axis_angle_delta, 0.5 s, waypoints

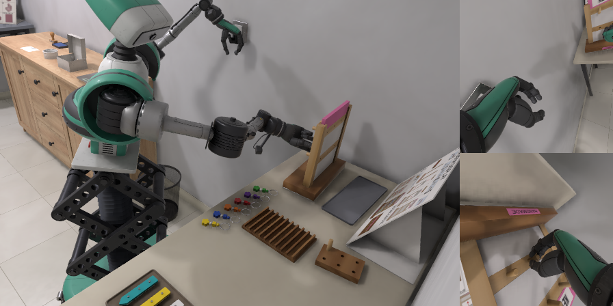R 693 -58 125, 72 -69 0, 56 59 -58, 3, tips 15 36 124, 24 53 125, 6 55 124, -11 43 56, -22 42 51. L 445 424 331, 6 -2 -100, -100 5 -6, 21, tips 15 -29 124, 24 -65 125, 7 -65 125, -10 -40 66, -22 -39 59. Base. Camera 192 -1067 738, 16 84 -52, 99 -14 6

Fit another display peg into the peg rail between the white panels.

right position: 0.1 -0.1 0.0; rotation: 0.52 0.63 -0.58 0.1; gripper: 1.5; thumb: 0.0 -0.7 0.0; index: 0.0 0.9 0.0; middle: 0.0 0.8 0.0; ring: 0.0 -0.1 0.1; little: 0.0 -0.1 0.1
left position: 0.0 0.0 0.0; gripper: 2.1; thumb: 0.0 0.0 0.0; index: 0.0 0.0 0.0; middle: 0.0 0.0 0.0; ring: 0.0 0.0 0.0; little: 0.0 0.0 0.0
base: 0.0 0.0 0.0
